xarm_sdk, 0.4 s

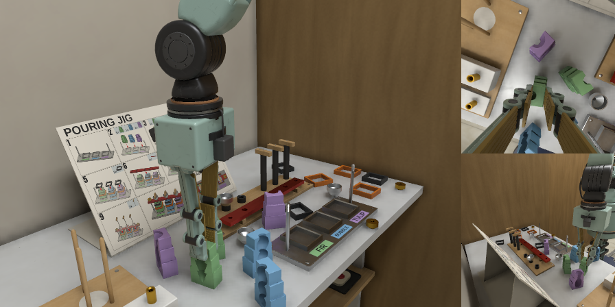R 768 322 89, 0 0 -100, 25 -97 0, 23. Camera 323 697 456, 66 -68 -32, -72 -69 -3
arm.set_servo_cartesian([767.5, 321.5, 88.6, -179.9, -0.3, 14.4])
arm.set_gripper_position(109)

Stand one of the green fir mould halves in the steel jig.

arm.set_servo_cartesian([765.0, 309.6, 142.0, -179.6, 0.1, 16.4])
arm.set_gripper_position(64)
